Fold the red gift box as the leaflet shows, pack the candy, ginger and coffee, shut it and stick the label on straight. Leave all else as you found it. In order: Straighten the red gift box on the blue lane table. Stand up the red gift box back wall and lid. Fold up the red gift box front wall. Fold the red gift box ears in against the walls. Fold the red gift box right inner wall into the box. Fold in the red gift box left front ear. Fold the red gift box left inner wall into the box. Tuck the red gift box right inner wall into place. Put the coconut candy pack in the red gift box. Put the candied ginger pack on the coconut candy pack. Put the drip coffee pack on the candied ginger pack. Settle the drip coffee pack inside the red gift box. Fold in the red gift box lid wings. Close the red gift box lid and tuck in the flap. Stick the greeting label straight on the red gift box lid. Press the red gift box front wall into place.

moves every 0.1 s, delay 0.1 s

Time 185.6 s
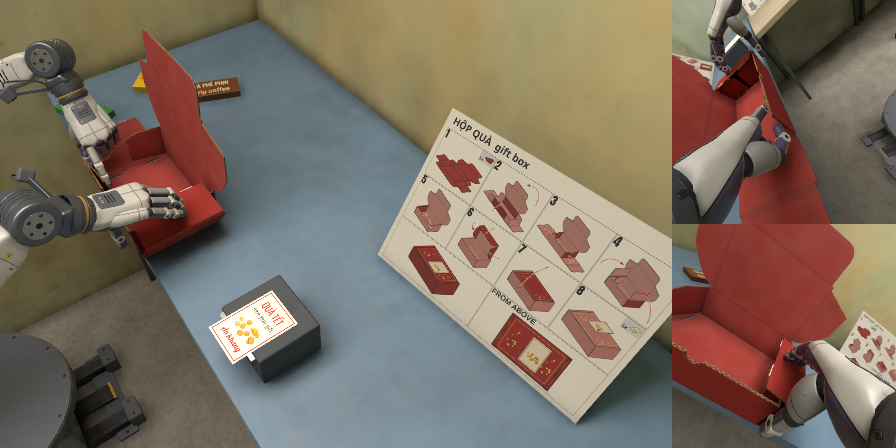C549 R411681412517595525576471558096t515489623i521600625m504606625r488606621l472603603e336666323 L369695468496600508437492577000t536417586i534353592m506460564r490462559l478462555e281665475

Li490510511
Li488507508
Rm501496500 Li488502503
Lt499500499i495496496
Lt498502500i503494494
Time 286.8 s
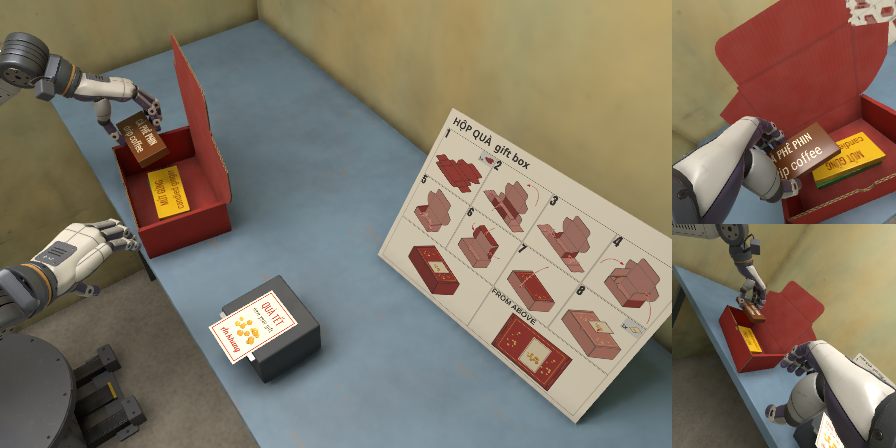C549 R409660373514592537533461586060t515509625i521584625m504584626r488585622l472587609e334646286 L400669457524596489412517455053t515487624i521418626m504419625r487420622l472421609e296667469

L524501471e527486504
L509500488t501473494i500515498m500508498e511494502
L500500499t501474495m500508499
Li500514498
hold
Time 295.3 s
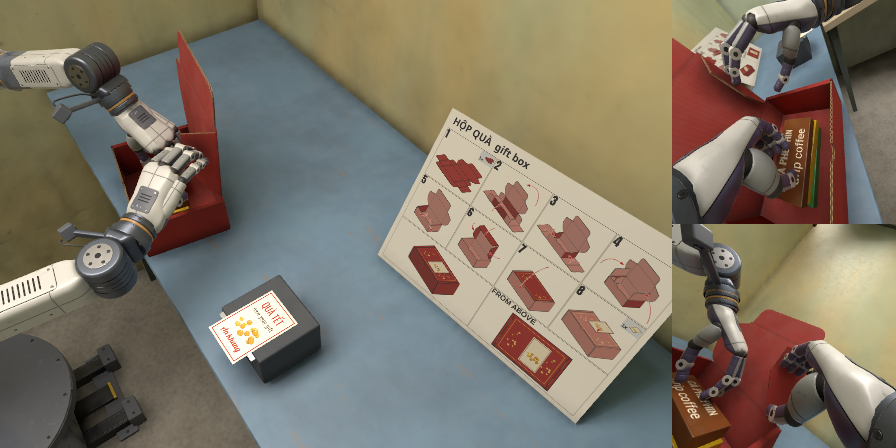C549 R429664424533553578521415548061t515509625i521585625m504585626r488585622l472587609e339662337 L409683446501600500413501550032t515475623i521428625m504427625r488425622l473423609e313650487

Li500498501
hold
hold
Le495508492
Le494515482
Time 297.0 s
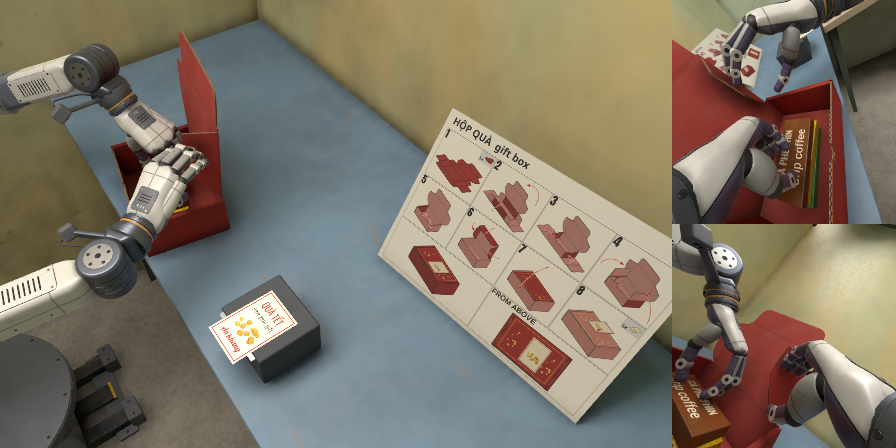C549 R429664424533553578521415548059t515510625i521583626m504583626r488584622l472585609e339662337 L409683446501600500414501550033t514476623i521428625m504426625r488425622l473423609e312658474

R495500482t500511500i500488500m500487500r500488500l500488500 L499503502t500514501i500488500m500490500r500491500l500494500e499502497
R495499474t500510499i500493499m500492499r500489500 L498492502t500515502i500488501m500490501r500491500l500492500
R490500472t500510500i500493500m500494500r500494500l500495500 L491482514t500516501i500490501m500492501
R481498477t500500499i500497499m500498499r500495500l500495500 L481476530t500507500i500496500m500497500
R475501495492499503500t500509498i500492499m500495499 L473477544t500502500i500499500l500499500
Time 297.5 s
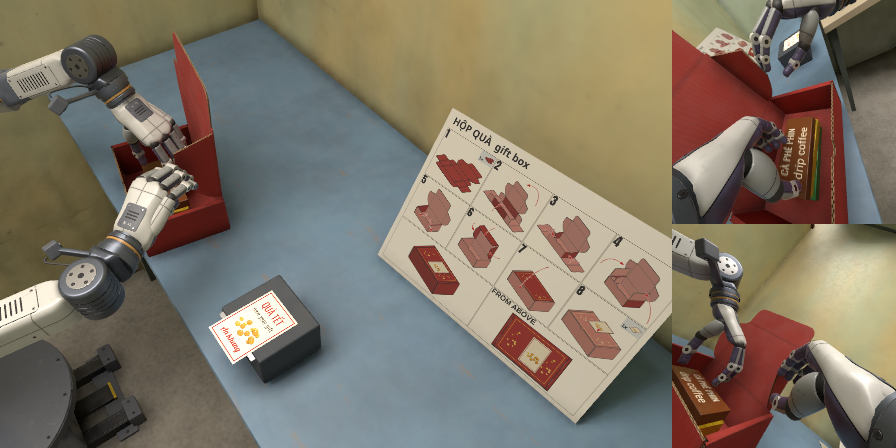C549 R425664413533553578521415549026t515527624i521566626m505567625r488567622l472570609e335664329 L407679449500600500413500550061t515491625i521415626m504415626r488415622l473414609e312658475

R475504516481497507500t502522493i500486496m500491498 L471479548t500499500i500501500m500501500
R478508529474495510500t500503500i500500501m499498500 L476484546497499495500t500498500
R480510532472495511500t500499500i500501500m499500500 L483490542494497488500i500501500
R485515532474497510500t499489504i500508502m500504501 L489496540491495480500e454512506
R491518533477499509500t499495502 L494498539489494474500e453516496
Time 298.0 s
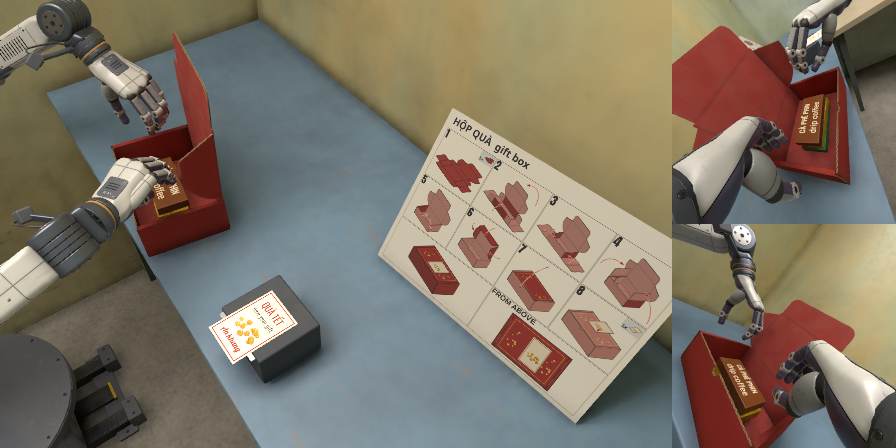C549 R413668422520580556527441576015t516533623i521561625m504563625r488565622l472567609e342657317 L396670471511599495413512547060t515491625i521415625m504416625r488415622l473413609e298658488

R499525535481500507500 L497501538488494471500e456517488
R507528534484501506500 L499502537487493470500e464516483
R509527525490501504500 L501501537487493470500e474514477
R505519512 L502501537487493470500e487513473
R501514502 L505500535487493471500e504512471
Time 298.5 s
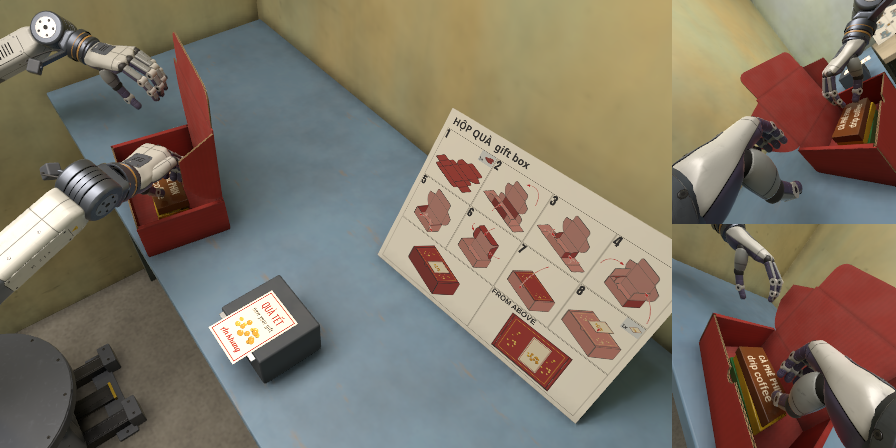C549 R414681435511594532532466588021t515529624i521564625m504565625r488565622l472567609e352652333 L396669489557579479427561531060t515491625i521416625m504416625r488415622l473413609e279665483

R499511499 L510500533488493472500
R500512499 L526500527492494480500
Rt501496501 L543501520496497491500
Rt501494501 L541501511
L522502505
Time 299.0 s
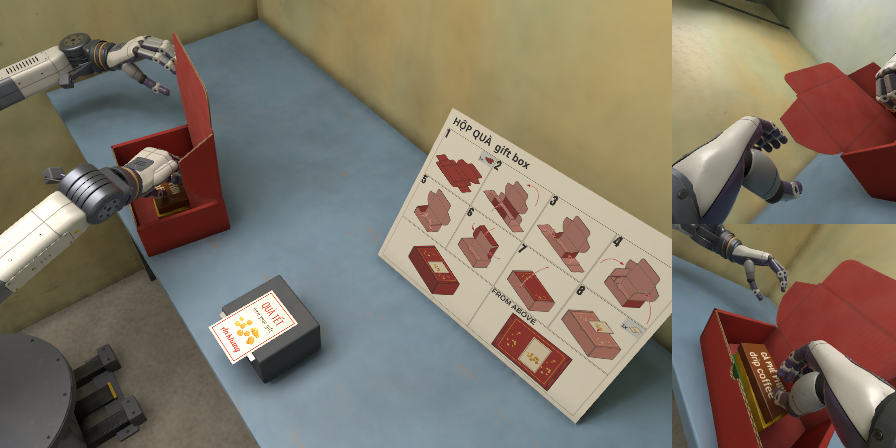C549 R414682435512594533532465588016t515534623i521564625m504565625r488565622l472567609e352652334 L408667502582552475450585515060t515491625i521416625m504416625r488415622l473413609e290667473

Rt500492502 L506502501
Rt499491503
Rt499489503
Rt500488503
Rt500487503
L502503501
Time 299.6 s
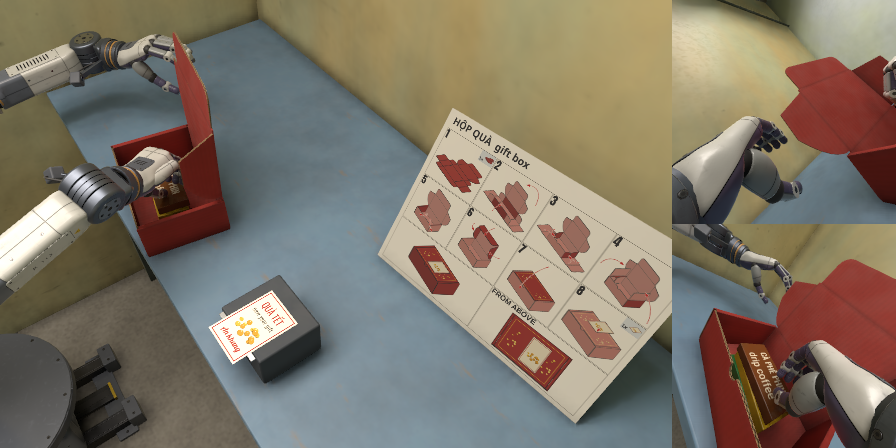C549 R414682436512594533532465588016t515534623i521564625m504565625r488565622l472567609e352652334 L411667502581553475449585515060t515491625i521416625m504416625r488415622l473413609e295665475

Rt499486503 L503504501
Rt499485503 L503503501
hold
Rt500484503
hold
Rt500483502
Le493498509
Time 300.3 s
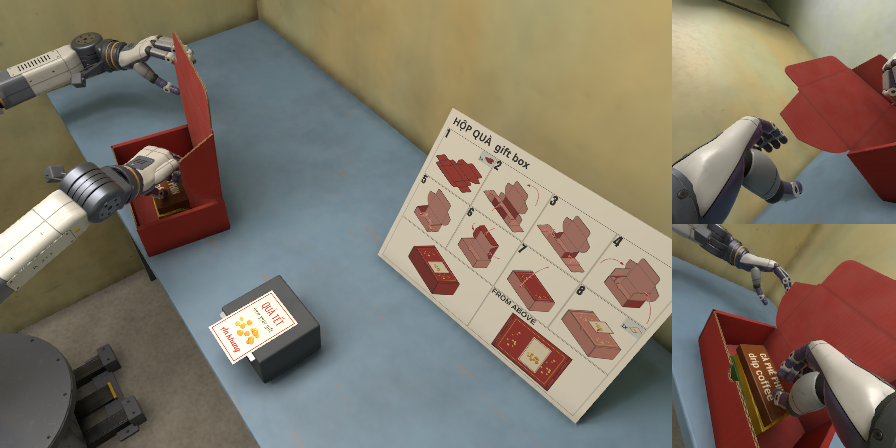C549 R414682436512594533532465588018t515532624i521564625m504565625r488565622l472567609e352652335 L412668503581553475449585515060t515491625i521416625m504416625r488415622l473413609e296665475

Rt500482502 Le486496520
Le483493526
Rt499482503 Le484492527
Rt499481503 Le486490526
Le488489525
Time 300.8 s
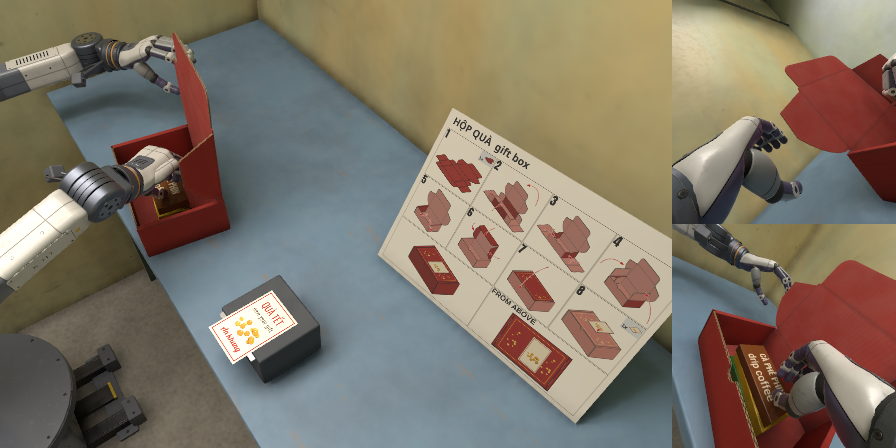C549 R414682436512594533532465588019t515531624i521564625m504565625r488565622l472567609e352652335 L412668503581553475449585515060t515491625i521416625m504416625r488415622l473413609e290663484

R499512498 L503500497e491490520
R499514498t500481502 L506501490e497496509
R499515498t500480502 L503500482e495502499
L491499477e482506495
L479499476e470507495
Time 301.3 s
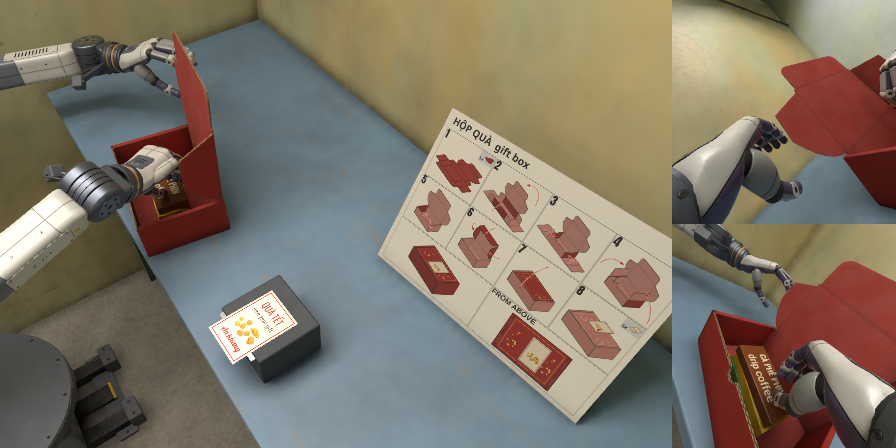C549 R414681436512594533532465588019t515531624i521564625m504565625r488565622l472567609e352652335 L412668499581553475449585515060t515491625i521416625m504416625r488415622l473413609e286660491

R499515498t500479502 L477499475e470507495
L483499474e475505495
L489497472e481504496
L492496472i501499500e485502497
Rt501479502 L495495475i501500500e488501499
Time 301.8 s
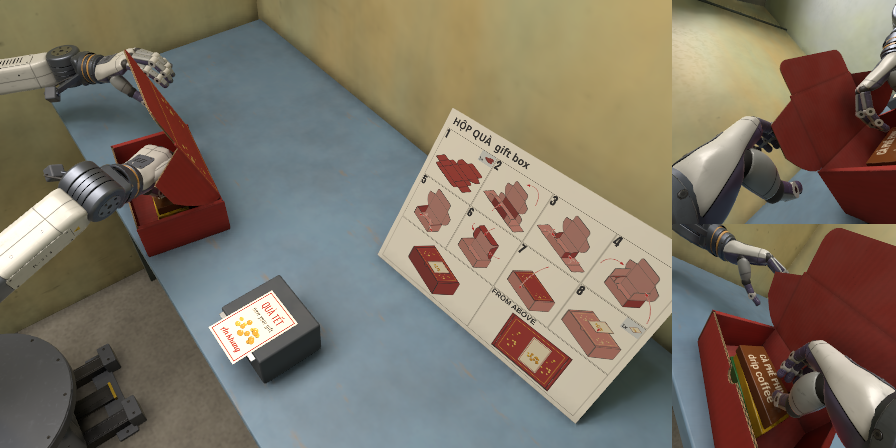C549 R414681436512594533532465588019t515530624i521564625m504565625r488565622l472567609e352652335 L403666487581553475449585515060t515491625i520416625m504416625r488415622l473413609e273662488

L497496477e492500499
L501497478e497500499
L505498479i502500500e502501499
L510500477e507502498
L514501476i503497500e512502497
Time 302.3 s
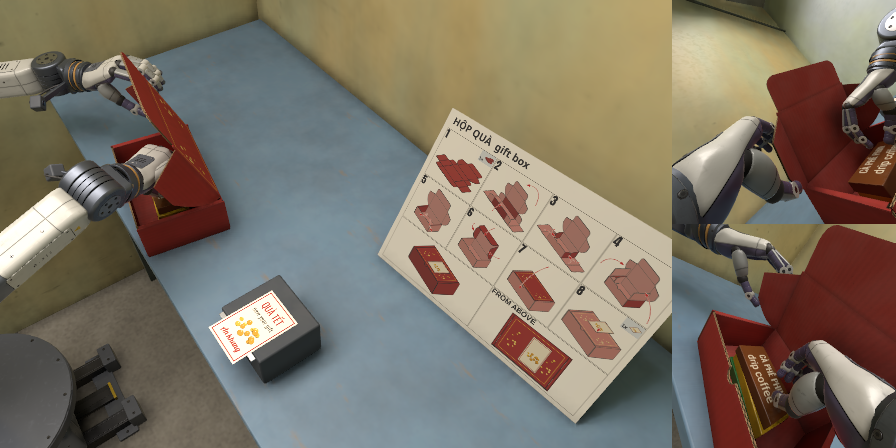C549 R414681436512594533532465588021t514528624i521564625m504565625r488565622l472567609e352652335 L401664477581553476449585514059t515491625i518419625m504416625r488415622l473413609e270663488

Rt504485501 L518502477i504495501e515501497
Rt507490501 L518502480i506494501
Rt510494502 L517502482t500498500
Rt514499502 L514502485i508493500
R497520500501499502500t517502502 L510502488i508493500
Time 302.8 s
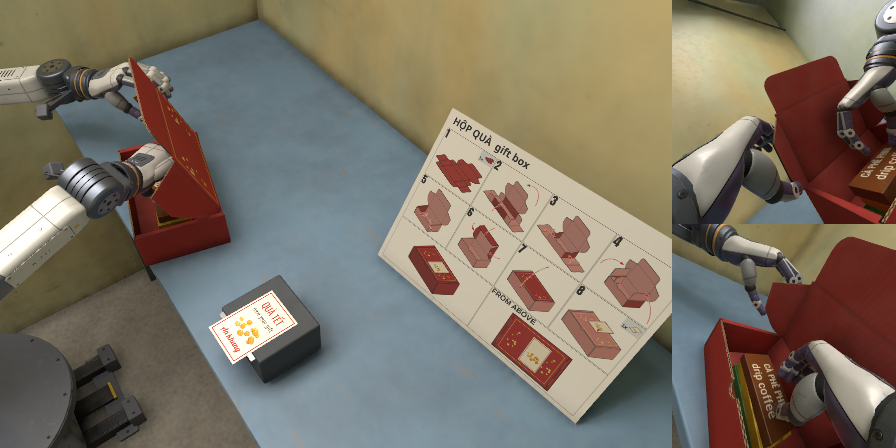C549 R415680436513594531532466589033t505517624i521564625m504565625r488565622l472567609e353651335 L407664471582553477449585513059t515492625i517419625m504416625r488415622l473413609e275663486

R496515500t519504502 L502501490t500498500i509493500
R496502501t521506501 L493501493t500499500i509493500
R492490495503500502500t521507501 L484500498i509493500
R483480478t512505499 L476499508t500501500i506495500
R476473462t496505499 L470497512i504499500
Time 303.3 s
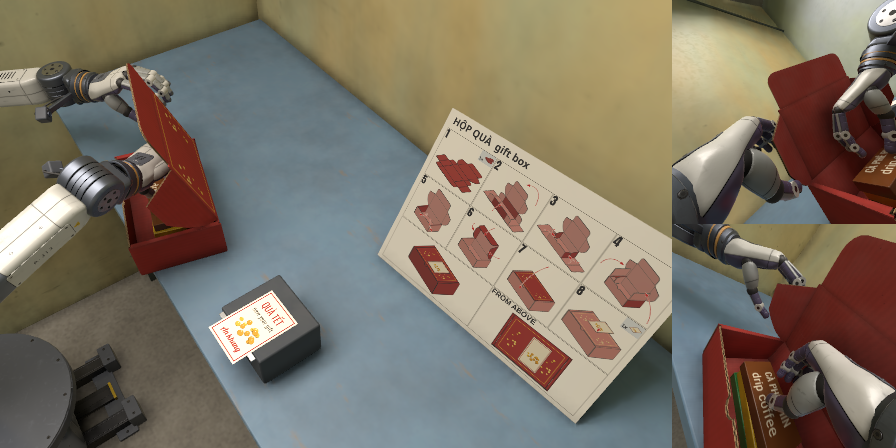C549 R414680435511595530532468589027t524523626i521564625m504565625r488565622l472567609e353651334 L406664469581553475449585514061t515490625i525412625m504416625r488415622l473413609e273664487

R474471455502499500500t490504499 L468497505i501501501
R482471458503497500500t489502499 L476494494501498500500i499503501
R494473467504496500500 L493487488501493501500i498504501
R501503504500500500500 L501501501500500500500i498504500
R502512517 Li497503500
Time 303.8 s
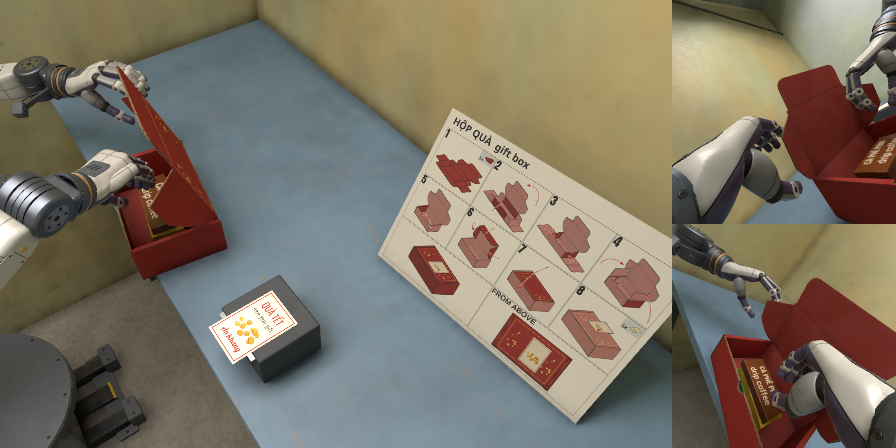C549 R405666416512593535529463588021t516529624i521564625m504565625r488565622l472567609e348651314 L395663471581553476449585515062t515491625i527412626m504416625r488415622l473413609e263662488

Li497503499
hold
Li498502499
Li497501500
L502500504i497500500
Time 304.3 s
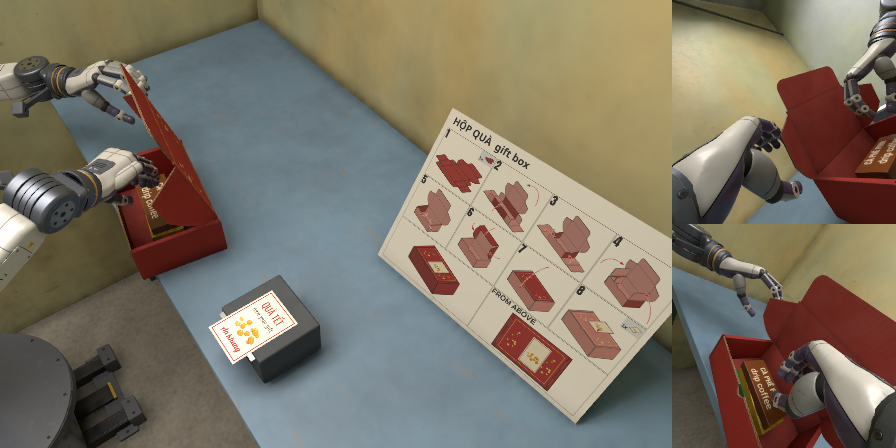C549 R405669420512593534530464588021t516529624i521564625m504565625r488565622l472567609e349652317 L395663471581553476449585515059t515491625i523417625m504416625r488415622l473413609e263663488

L508499512502499499500e509504494
L515498525503499497500e519509485
L520500535504499497500i501499500e529513477
L521506540e537513473
L519513536500501501500e540511471
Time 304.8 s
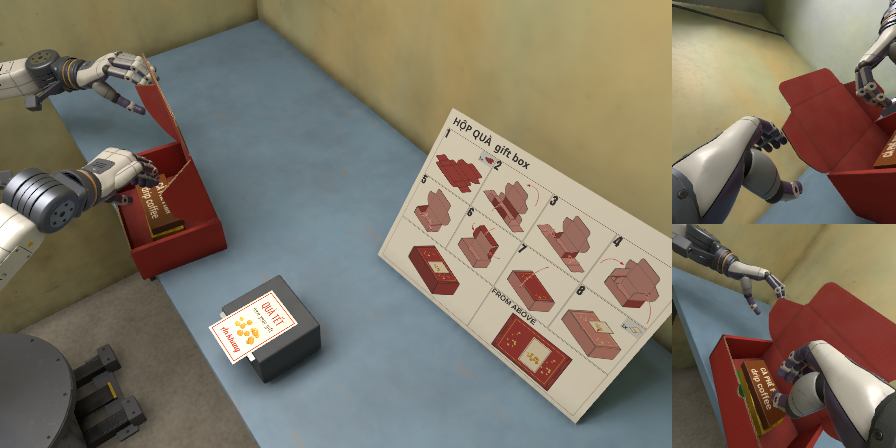C549 R405669420512593533530464588021t516529624i521564625m504565625r488565622l472567609e349652317 L400662480583551478452586517059t515491625i520417625m504416625r488415622l473413609e270665483

L514517527498502502500e538507473
L509517516497502503500e531504477
L505513507497502502500e519502485
Le509501493
L500502501500500501500
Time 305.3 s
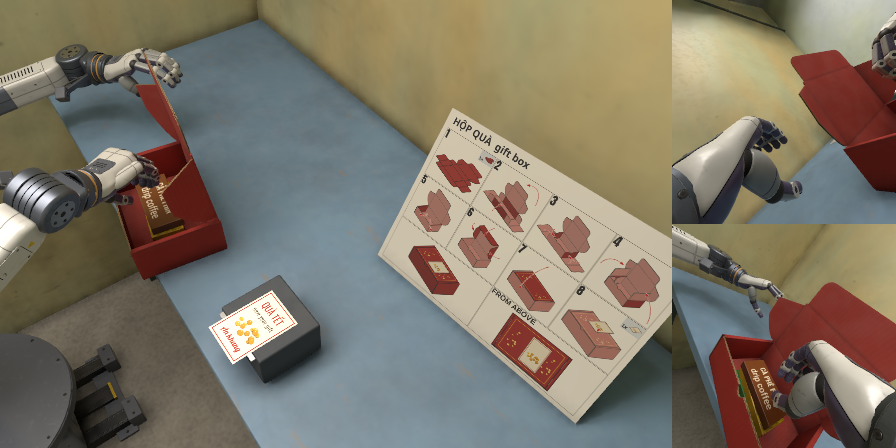C549 R405669420512593533530465588021t516529624i521564625m504565625r488565622l472567609e349652317 L406669491581552474450585516060t515491625i521416625m504416625r488415622l473413609e286669471

hold
L500500500
hold
hold
hold
L499498499
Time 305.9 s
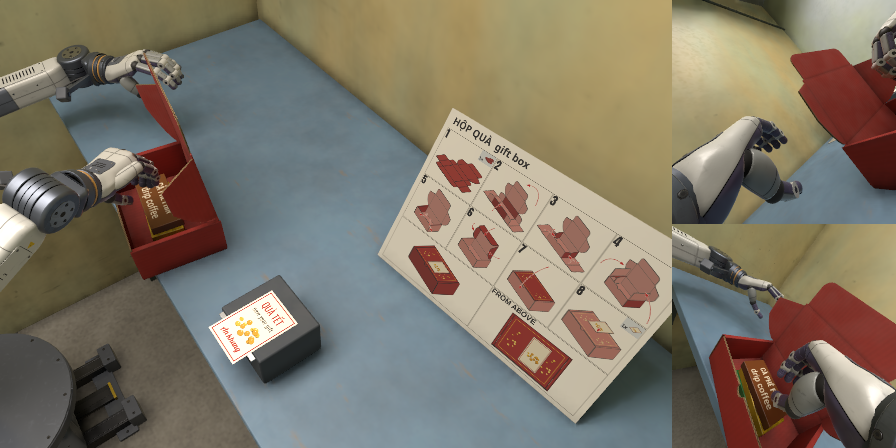C549 R405669420512593534530464588021t516529624i521564625m504565625r488565622l472567609e349652317 L406670492581553474449585516060t515491625i521416625m504416625r488415622l473413609e286669471

hold
L499499499
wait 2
L500500500
R498500501499502501500t499493500i500507500m500507500r500506500l500507500
R491500504496511502500t499482500i500519500m500519500r500514500l499519500
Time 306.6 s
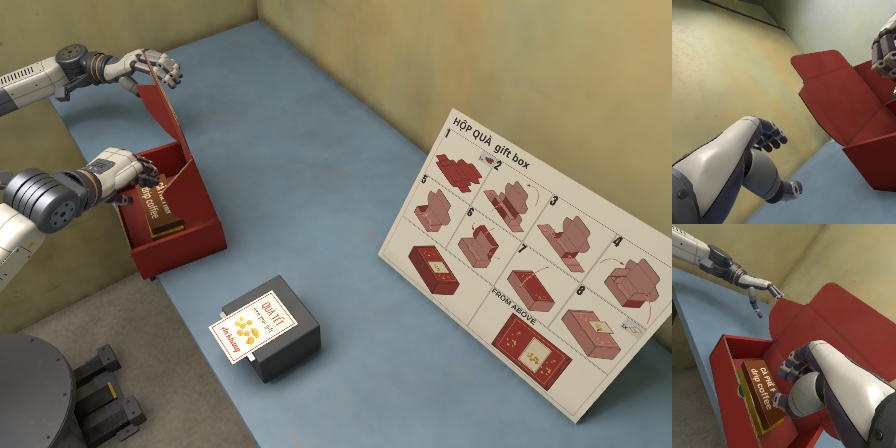C549 R405669420512594533531465588021t516529624i521564625m504565625r488565622l472567609e349652317 L406669491581553474449585516060t515491625i521416625m504416625r488415622l473413609e286669470

R483500507493521504500t500481500i500519500m500519500l500516500
R481504507492528504500r500512500l501510500
R484509505493529505500r500508500l501505499
R488517502494526505500
R492524501495521504500e482513518
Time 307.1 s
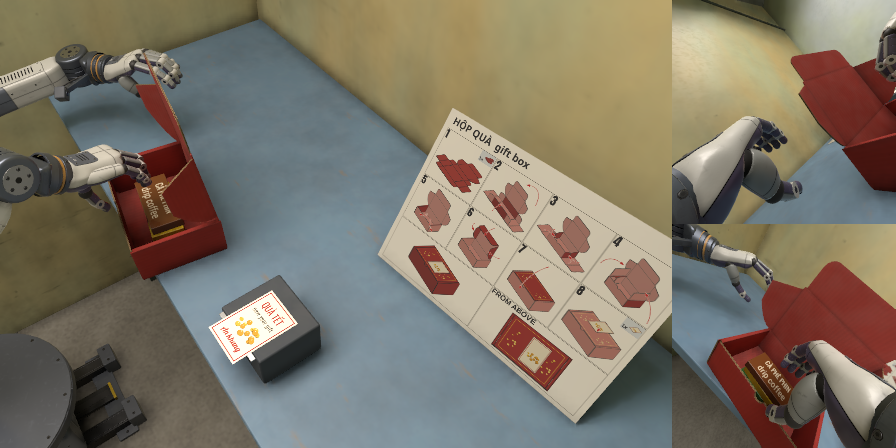C549 R398672422514597518564477573060t515509624i521584625m504585625r488583622l472585609e342659325 L406669491581553474449585516060t515491625i521416625m504416625r488415622l473413609e286669470

R495530500496512502500l500501500e487508508
R499532500e491505500
R506522503e501499498
R511511505500500500500e508496502
R513502507e510495506
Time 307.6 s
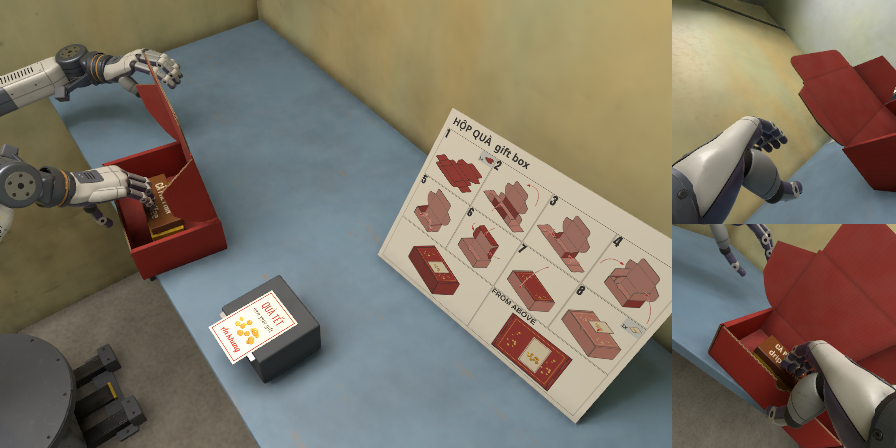C549 R398684423514598512574481564061t515509624i521584625m504585625r488584622l472587609e337663329 L406669491581553474449585516060t515491625i521416625m504416625r488415622l473413609e286669470

R511501508e507497508
R511500510500501500500e507496511
R513500511t500502500
R514500512
R514501512
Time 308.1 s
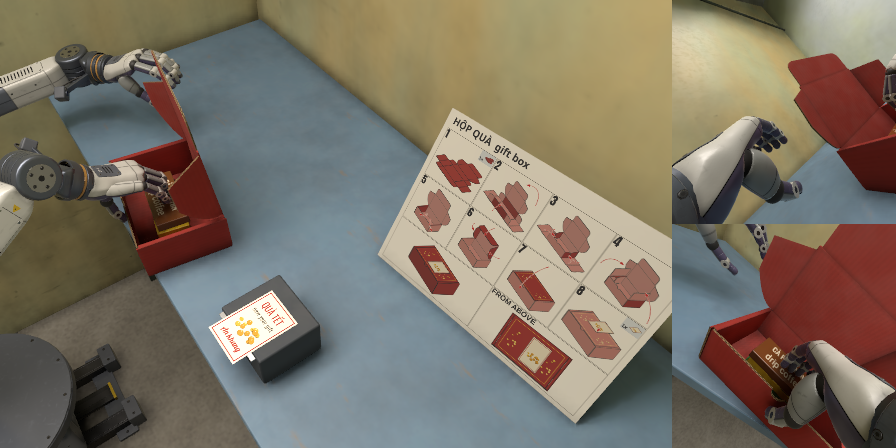C549 R404684427514598512575482563063t515507624i521584625m504585625r488584622l472587609e341660334 L406669491581553474449585516060t515491625i521416625m504416625r488415622l473413609e286669470

R513501511t499503500
R510501508500501499500
R505504505t499504500
R502507501
R499510499t500504501
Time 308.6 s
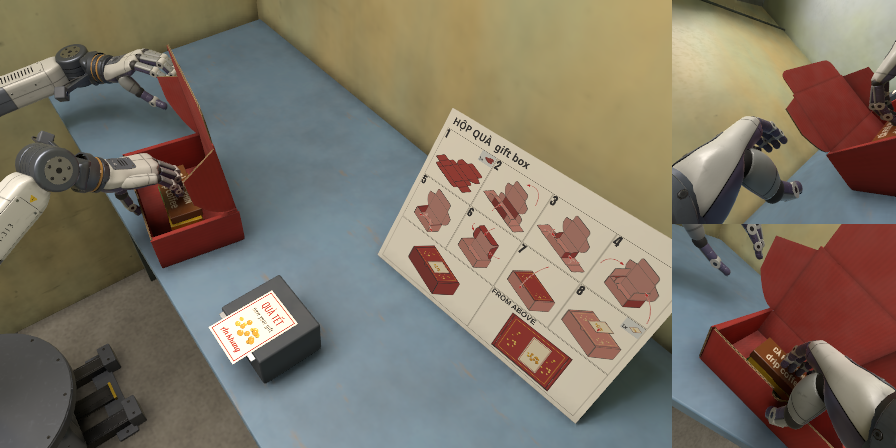C549 R409685431515598512576481563062t514508624i521584625m504584625r488584622l472587609e344659339 L406669491581553474449585516060t515491625i521416625m504416625r488415622l473413609e286669470

R499512499500500501500t500505501
R499512499m499499501
R500512499i500499500
Rt501505500m500498502
Ri501498500
hold
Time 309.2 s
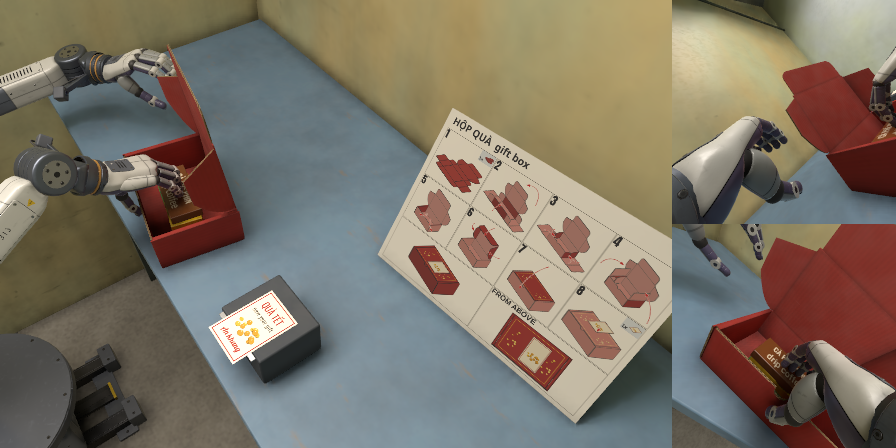C549 R408685431517598514575479562062t515509625i521585625m504586624r488584622l472587609e343659338 L406669491581553474450585516060t515491625i521416625m504416625r488415622l473413609e286669470

Rm500498502 L503500497
Rm500497502 L506499492500498500500
Rt501505499 L509498486e496501499
L510499483e496501501
Rm500497502 L506501482e494501498
Ri500499501m500497503 L500503479e492504491
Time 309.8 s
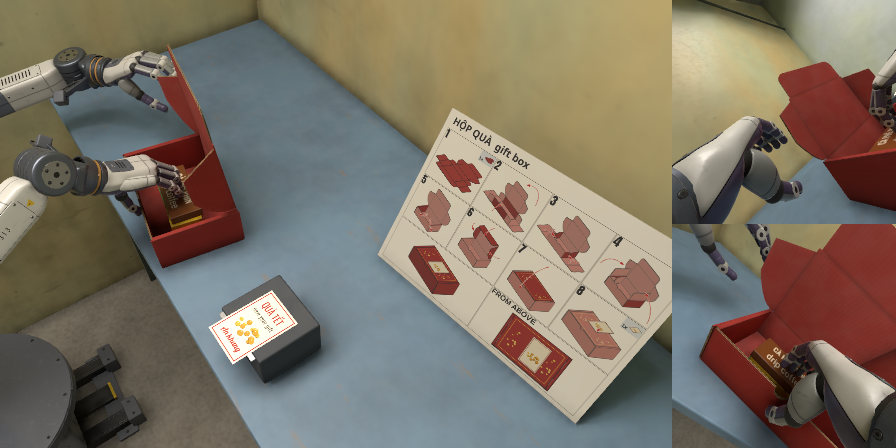C549 R408685431517598514575478562061t515509624i521584625m504585625r488584622l472587609e343659338 L408667486581553476449585516060t515491625i521416625m504416625r488415622l473413609e285669470

L495502478e486504492
Rt501506500i499500500 L493500477e482503499
L494498478e482501502
Ri500501499 L495496478e486501499
L498496478e491502495
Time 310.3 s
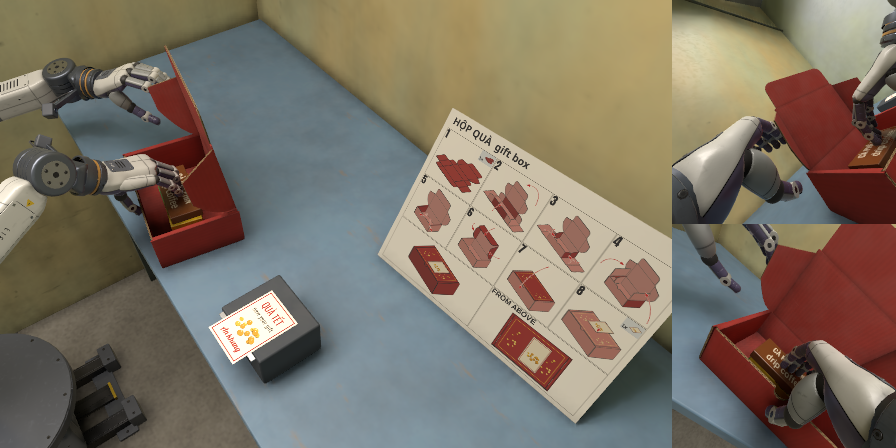C549 R408685431517597514575478562061t515509624i521583626m504585626r488584622l472587609e343659338 L405667475581553476449585515060t515491625i520417625m504416625r488415622l473413609e279671468

Rt500506500m501497501 L502497479e496502494
Rt500507500 L507498480i502498501e502502494
Rm501497501 L511499481i502497501e505500498
L514500483e507498505
L516501486e509497508
